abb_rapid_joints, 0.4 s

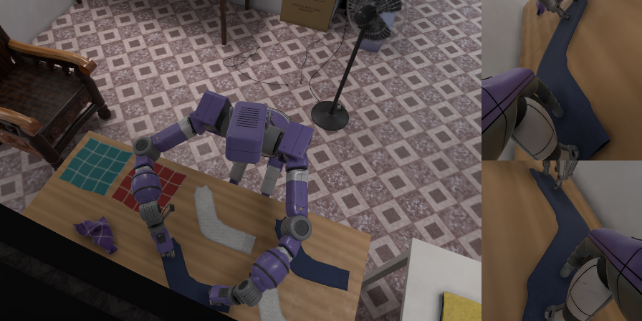R joints 101 45 -72 90 79 -56 -7, 600 -132 819, 0 0 -100, 67 74 0, 28, tips 15 17 124, 15 77 125, 6 43 74, -10 40 66. L joints 105 28 -64 50 96 -66 -71, 687 152 818, 20 4 -98, -18 98 0, 28, tips 15 -17 124, 15 -77 125, 6 -44 74, -10 -41 66. Torso joints 326. Base. Camera 826 286 2184, -47 -21 -86, -43 90 1
T_ROB_R: MoveAbsJ [101.2,44.9,-71.6,90.1,78.8,-55.7,-6.9], vmax, fine, tool0;
T_ROB_R: g_MoveTo 27.8;
T_ROB_R: Set_thumb [14.9,17.3,124.1];
T_ROB_R: Set_index [14.9,77.0,125.2];
T_ROB_R: Set_middle [5.9,43.2,74.5];
T_ROB_R: Set_ring [-10.3,40.5,66.3];
T_ROB_L: MoveAbsJ [105.1,27.7,-64.5,50.0,96.5,-66.3,-71.3], vmax, fine, tool0;
T_ROB_L: g_MoveTo 28.0;
T_ROB_L: Set_thumb [14.9,-17.3,124.1];
T_ROB_L: Set_index [14.8,-76.9,125.2];
T_ROB_L: Set_middle [6.0,-43.7,74.5];
T_ROB_L: Set_ring [-10.1,-40.6,66.1];
Set_torso [326.3];
Set_base [0.0,0.0,0.0];

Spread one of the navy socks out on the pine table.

T_ROB_R: MoveAbsJ [100.9,44.8,-71.6,89.9,78.6,-55.4,-7.0], vmax, fine, tool0;
T_ROB_R: g_MoveTo 27.9;
T_ROB_R: Set_thumb [14.7,17.3,124.0];
T_ROB_R: Set_index [14.9,76.6,124.8];
T_ROB_L: MoveAbsJ [104.8,27.2,-64.4,49.1,96.4,-66.1,-72.0], vmax, fine, tool0;
T_ROB_L: g_MoveTo 28.2;
T_ROB_L: Set_thumb [14.7,-17.3,124.0];
T_ROB_L: Set_index [14.9,-76.5,124.8];
T_ROB_L: Set_middle [6.0,-43.8,74.7];
T_ROB_L: Set_ring [-10.1,-40.7,66.2];
